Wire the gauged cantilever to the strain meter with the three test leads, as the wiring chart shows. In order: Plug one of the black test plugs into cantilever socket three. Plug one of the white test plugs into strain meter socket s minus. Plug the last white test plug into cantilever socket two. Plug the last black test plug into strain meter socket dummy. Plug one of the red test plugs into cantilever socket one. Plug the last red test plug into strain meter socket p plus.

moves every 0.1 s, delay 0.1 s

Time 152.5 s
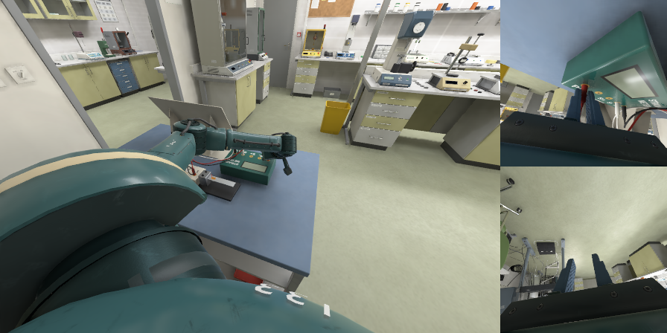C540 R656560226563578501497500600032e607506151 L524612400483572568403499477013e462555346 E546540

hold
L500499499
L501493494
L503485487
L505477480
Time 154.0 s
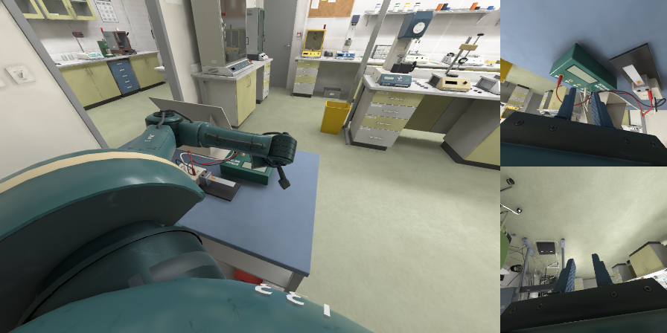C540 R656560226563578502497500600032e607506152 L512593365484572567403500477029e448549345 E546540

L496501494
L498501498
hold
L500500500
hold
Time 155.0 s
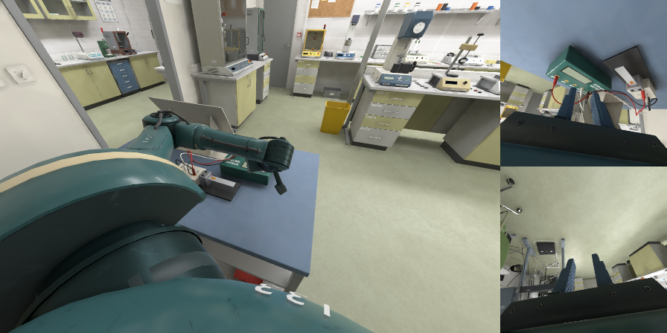C540 R656560226563578502497500600032e607506152 L510594362483572568403499477029e447549345 E546540

done
